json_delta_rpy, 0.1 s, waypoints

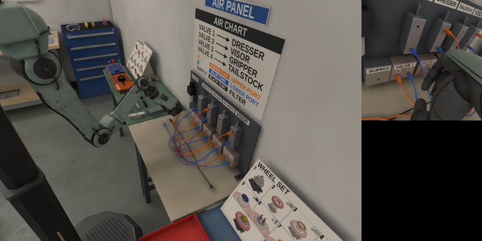R 645 -79 156, 29 1 -96, 32 -94 9, 8, tips 22 37 129, 24 76 130, 8 52 90, -14 49 80. Base. Camera -123 -789 889, 61 52 -60, 65 -76 1

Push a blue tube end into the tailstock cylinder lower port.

{"arm": {"position": {"x": -1.9, "y": 8.5, "z": -7.2}, "rotation": {"roll": 0.8, "pitch": -0.4, "yaw": 4.7}, "grip": 0.08, "thumb": {"thumb_x": 0.0, "thumb_y": -0.1, "thumb_z": 0.0}, "index": {"index_x": 0.1, "index_y": -0.7, "index_z": 0.0}, "middle": {"middle_x": 0.4, "middle_y": -0.3, "middle_z": -0.5}, "ring": {"ring_x": 0.0, "ring_y": -0.5, "ring_z": -0.1}}}
